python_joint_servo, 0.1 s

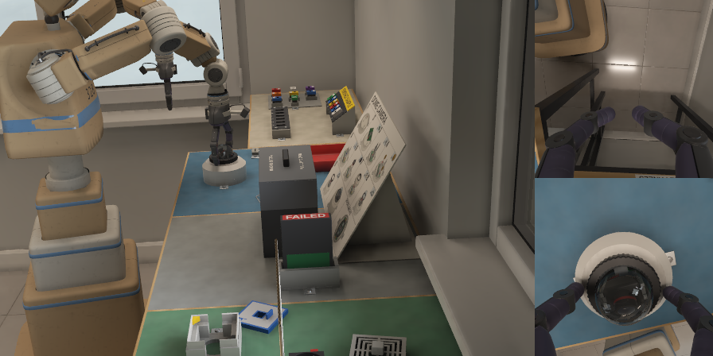R joints 115 3 -128 81 -57 27 -72, 447 -128 834, 0 0 -100, -48 -88 0, 86, tips 0 -51 146, 0 51 147. L joints 125 52 -122 123 -75 13 63, 334 339 867, 0 0 -100, 9 100 0, 17, tips 0 17 146, 0 -17 147. Torso joints 413. Base. Camera 229 -2093 1526, 16 92 -36, 98 -19 -6
right.servo_j([2.004, 0.045, -2.230, 1.419, -0.987, 0.465, -1.255])
right.gripper.move(0.086)
right.move_thumb(0.000, -0.051, 0.146)
right.move_index(0.000, 0.051, 0.147)
left.servo_j([2.175, 0.905, -2.121, 2.155, -1.306, 0.218, 1.101])
left.gripper.move(0.017)
left.move_thumb(0.000, 0.017, 0.146)
left.move_index(0.000, -0.017, 0.147)
torso.move(0.413)
base.move(0.000, 0.000, 0.000)

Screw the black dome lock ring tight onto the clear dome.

right.servo_j([2.001, 0.043, -2.229, 1.415, -0.991, 0.466, -1.262])
right.move_thumb(0.000, -0.052, 0.146)
left.servo_j([2.174, 0.905, -2.121, 2.154, -1.305, 0.217, 1.101])
left.gripper.move(0.018)
